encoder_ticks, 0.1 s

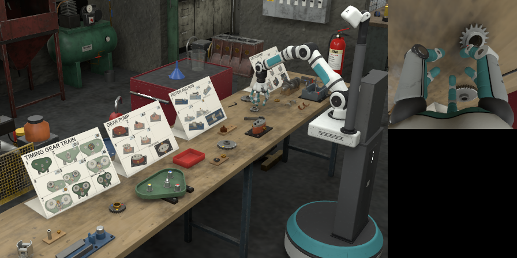R joints 13 44 78 0 57 0, 681 -145 43, 0 0 -100, 97 -23 0, 59, tips 0 -38 147, 36 -12 147, 22 30 147, -22 30 147, -35 -11 147. Torso joints 627. Base. Camera -832 2641 1247, 55 -73 -41, -80 -60 0
2198,2550,2938,2049,2702,2051,59,0,-38,147,36,-12,147,22,30,147,-22,30,147,-35,-11,147,627,0,0,2048

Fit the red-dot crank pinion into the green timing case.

2197,2539,2937,2049,2714,2046,59,0,-38,147,36,-12,147,22,31,147,-22,30,147,-36,-12,147,627,0,0,2048
